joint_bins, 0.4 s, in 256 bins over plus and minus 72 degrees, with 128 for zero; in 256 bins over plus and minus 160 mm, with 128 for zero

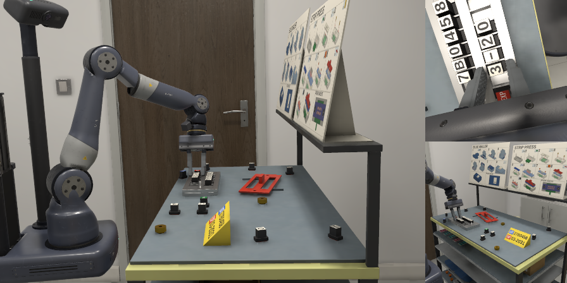R joints -24 24 86 -17 81 128, 439 99 46, -6 -33 -94, -99 17 0, 30. Torso joints 363. Base. Camera 351 -1225 342, 11 98 -15, 99 -11 -4

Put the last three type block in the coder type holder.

128 127 126 129 131 125 71 128 128 128 128
